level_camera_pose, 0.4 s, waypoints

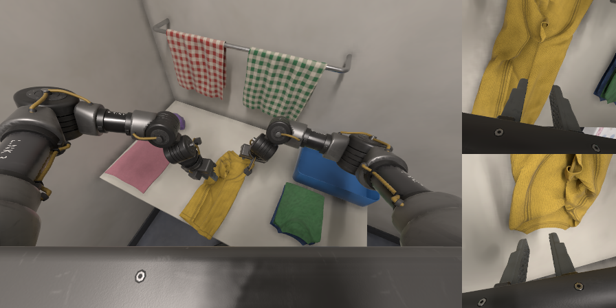R 78 656 421, -16 91 38, -96 -23 16, 29. L -81 613 303, 35 94 3, 89 -32 -31, 32. Base. Head 0 56. Camera 758, 0 83 56, 100 0 0
R520664355484591538404477516029 L480653326535594503589468469032 B500500500 E500500

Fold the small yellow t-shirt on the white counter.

R525666354488593534408477531029
